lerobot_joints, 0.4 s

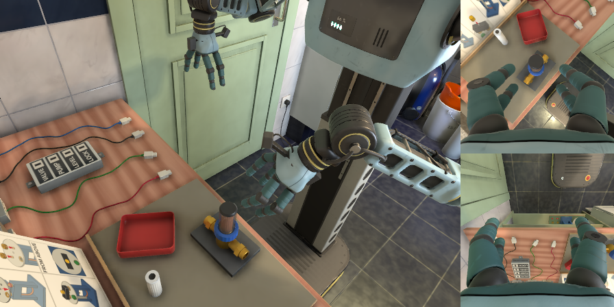R joints -40 43 36 144 58 -109 -72, 252 -366 235, 0 0 -100, 0 100 0, 112, tips 19 -66 131, 19 66 131, -19 66 131, -19 -66 131. L joints 18 34 -38 123 40 -75 92, 444 57 225, 38 -45 -81, -76 -64 0, 66, tips 19 41 131, 19 -41 131, -19 -41 131, -19 41 131. Torso joints 844. Base. Camera 763 298 688, -51 -52 -68, -75 66 7
{"right_j1.pos": -40.3, "right_j2.pos": 43.1, "right_j3.pos": 35.9, "right_j4.pos": 143.8, "right_j5.pos": 57.9, "right_j6.pos": -108.8, "right_j7.pos": -71.5, "right_grip.pos": 100, "right_thumb_x.pos": 18.6, "right_thumb_y.pos": -65.9, "right_thumb_z.pos": 131.2, "right_index_x.pos": 18.6, "right_index_y.pos": 65.7, "right_index_z.pos": 131.2, "right_middle_x.pos": -18.6, "right_middle_y.pos": 65.7, "right_middle_z.pos": 131.2, "right_ring_x.pos": -18.6, "right_ring_y.pos": -65.7, "right_ring_z.pos": 131.2, "left_j1.pos": 17.7, "left_j2.pos": 33.8, "left_j3.pos": -37.6, "left_j4.pos": 123.2, "left_j5.pos": 39.7, "left_j6.pos": -75.1, "left_j7.pos": 91.6, "left_grip.pos": 59, "left_thumb_x.pos": 18.6, "left_thumb_y.pos": 41.2, "left_thumb_z.pos": 131.3, "left_index_x.pos": 18.6, "left_index_y.pos": -41.0, "left_index_z.pos": 130.9, "left_middle_x.pos": -18.6, "left_middle_y.pos": -41.0, "left_middle_z.pos": 130.9, "left_ring_x.pos": -18.6, "left_ring_y.pos": 40.9, "left_ring_z.pos": 130.9, "t1.pos": 843.7, "forward.pos": 0.0, "left.pos": 0.0, "turn_left.pos": 0.0}

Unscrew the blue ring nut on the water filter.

{"right_j1.pos": -40.3, "right_j2.pos": 43.2, "right_j3.pos": 35.8, "right_j4.pos": 143.7, "right_j5.pos": 58.0, "right_j6.pos": -108.7, "right_j7.pos": -71.5, "right_grip.pos": 100, "right_thumb_x.pos": 18.6, "right_thumb_y.pos": -65.8, "right_thumb_z.pos": 131.2, "right_index_x.pos": 18.6, "right_index_y.pos": 65.7, "right_index_z.pos": 131.2, "right_middle_x.pos": -18.6, "right_middle_y.pos": 65.7, "right_middle_z.pos": 131.2, "right_ring_x.pos": -18.6, "right_ring_y.pos": -65.7, "right_ring_z.pos": 131.2, "left_j1.pos": 23.8, "left_j2.pos": 30.1, "left_j3.pos": -41.1, "left_j4.pos": 117.3, "left_j5.pos": 41.1, "left_j6.pos": -80.3, "left_j7.pos": 88.3, "left_grip.pos": 50, "left_thumb_x.pos": 18.6, "left_thumb_y.pos": 38.2, "left_thumb_z.pos": 131.3, "left_index_x.pos": 18.6, "left_index_y.pos": -37.9, "left_index_z.pos": 130.9, "left_middle_x.pos": -18.6, "left_middle_y.pos": -37.9, "left_middle_z.pos": 130.9, "left_ring_x.pos": -18.6, "left_ring_y.pos": 37.9, "left_ring_z.pos": 130.9, "t1.pos": 843.7, "forward.pos": 0.0, "left.pos": 0.0, "turn_left.pos": 0.0}
